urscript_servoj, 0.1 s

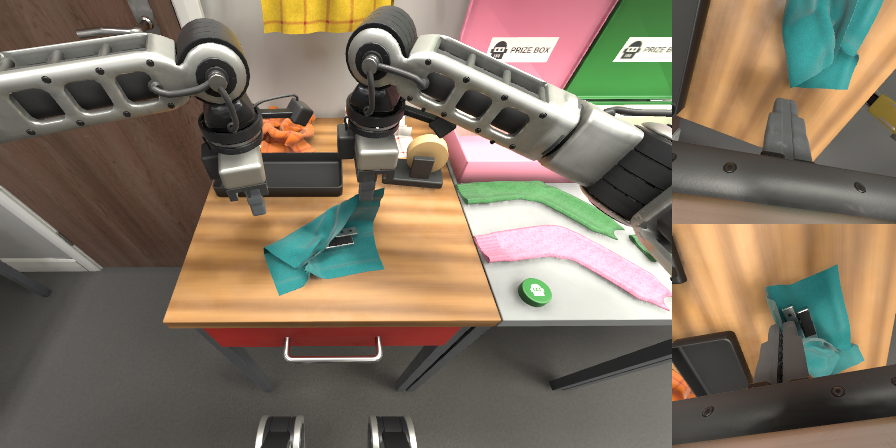R joints 72 19 -69 93 -107 105 156, 445 -47 911, 0 0 -100, -100 -5 0, 2. L joints 85 37 -87 107 -94 91 -5, 415 119 908, -1 0 -100, -97 -26 1, 0. Torso joints 382. Base. Head 0 52. Camera 115 0 1248, 62 0 -79, 0 -100 0
servoj([1.2502, 0.3301, -1.2118, 1.6258, -1.8727, 1.8280, 2.7185]) # right
rq_move(251) # right
servoj([1.4798, 0.6387, -1.5220, 1.8654, -1.6364, 1.5870, -0.0816]) # left
rq_move(255) # left
set_torso([0.382])
set_base([0.000, 0.000, 0.0000])
set_head([0.0004, 0.9076])

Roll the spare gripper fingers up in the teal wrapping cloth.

servoj([1.2520, 0.3282, -1.2125, 1.6125, -1.8744, 1.8246, 2.7080]) # right
rq_move(255) # right
servoj([1.4793, 0.6381, -1.5226, 1.8666, -1.6376, 1.5863, -0.0798]) # left
